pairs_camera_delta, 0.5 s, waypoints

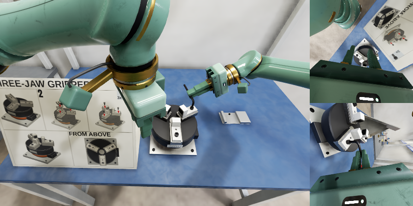R 129 -33 506, -88 43 20, -43 -55 -72, 5. L -30 42 301, 0 68 74, -48 -65 60, 39. Base. Camera 510, 0 -68 -74

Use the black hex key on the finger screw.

R: position x=+10 y=-1 z=+0 rotation rx=-0.6 ry=+0.2 rz=+0.0 grip=-5 | L: position x=+3 y=+0 z=+0 rotation rx=+0.0 ry=-0.1 rz=+0.1 | base forward=+0 left=+0 turn_left=-0.1
